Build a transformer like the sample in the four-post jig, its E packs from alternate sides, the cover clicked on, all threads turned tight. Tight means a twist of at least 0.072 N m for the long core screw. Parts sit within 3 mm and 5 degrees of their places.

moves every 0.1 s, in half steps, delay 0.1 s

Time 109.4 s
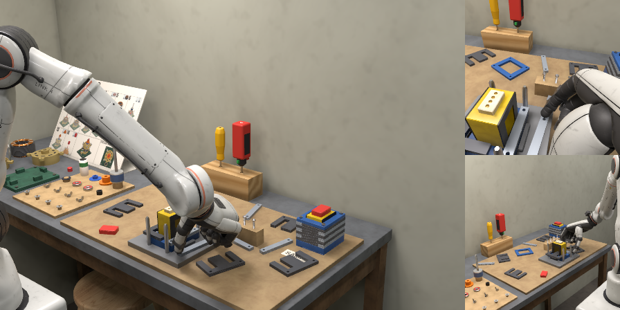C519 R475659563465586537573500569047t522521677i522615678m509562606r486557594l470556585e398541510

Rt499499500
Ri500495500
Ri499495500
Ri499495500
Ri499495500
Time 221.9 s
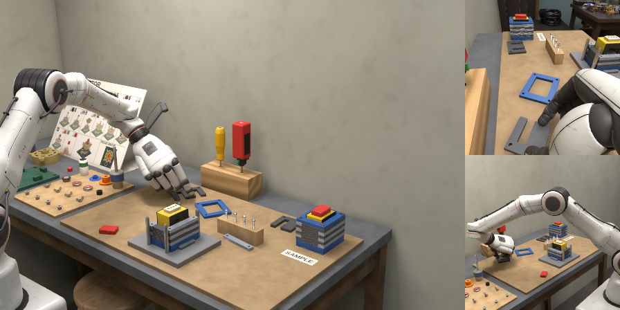C519 R462663653547586519535502406022t522536677i521596678m509562594r486558584l470558576e389572578

R499500497m500500496r500501496l500501497
R501494496
R498488489502494501500m500501497r499502498l500501498
R493484478502488501500t501518495i503485496m500502498r499502498l500501499
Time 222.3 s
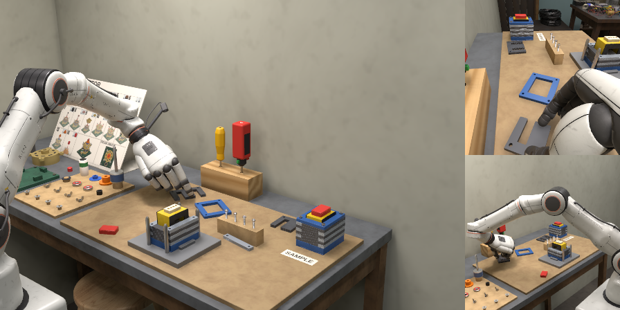C519 R461663652546586520536502407022t522536677i521596678m509562590r486559581l469559573e389570577

R484478459500478500500t501520495i503482496
R476478441500470500500t502522495i503480495r500502499
R473480432500464500500t502523494i503478494
R469486427500460500500
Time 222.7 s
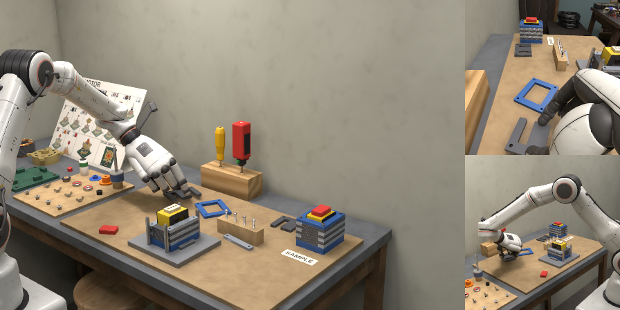C519 R458659644542586528552502415022t521537677i522597679m509564589r486561579l469560572e385559567

R469492420500456500500
R466496416499456502500
R465502408497452501500
R463510407497448501500
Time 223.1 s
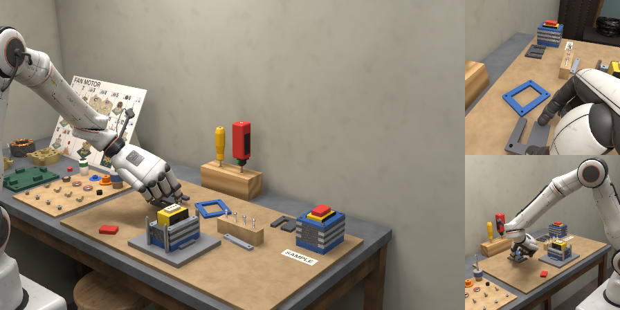C519 R450658628531586541578502437022t521537677i522597679m509564589r486561579l469560572e379544545

R470512428497460501500
R482512455499478502500
R492510483
R499510494
